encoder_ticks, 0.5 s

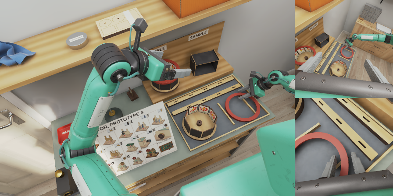R joints 8 59 -29 87 -89 49 -65, 531 -428 30, 33 49 -81, 87 -50 5, 38. L joints 61 24 -28 126 -97 89 14, 471 23 555, 20 -80 -56, -95 -30 9, 110. Torso joints 826. Base. Camera 112 181 958, 56 -10 -82, -35 -93 -13
2136,2719,1722,3042,1036,2604,1307,38,2739,2326,1734,3487,949,3057,2205,110,826,0,0,2048

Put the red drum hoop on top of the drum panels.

2137,2719,1722,3040,1038,2606,1305,0,2739,2326,1733,3486,948,3056,2205,110,826,0,0,2048
